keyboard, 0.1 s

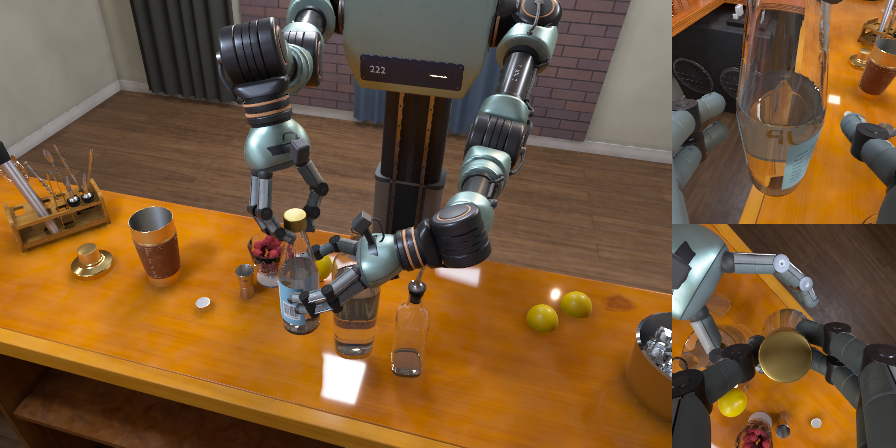R -52 444 573, 20 94 -27, -83 1 -56, 20, tips 0 -19 146, 12 17 146, -12 20 147. L -41 539 571, -92 39 4, 5 1 100, 83, tips 0 51 146, 12 -50 147, -12 -50 147. Camera 815, 0 61 79, 100 -1 0

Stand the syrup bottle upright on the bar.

R> x15 L> d13 r8
